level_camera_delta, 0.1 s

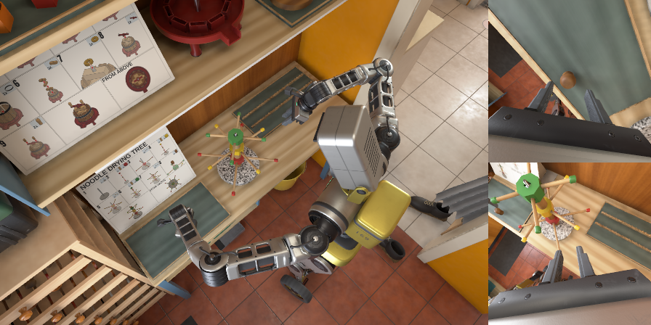R 141 1153 757, -50 86 5, 10 0 100, 26. L -255 1388 376, 1 100 0, 13 0 99, 60. Base. Camera 1471, -2 90 44, 100 2 0

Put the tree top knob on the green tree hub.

R500500500500500500500 L497511496500501501500 B500500500
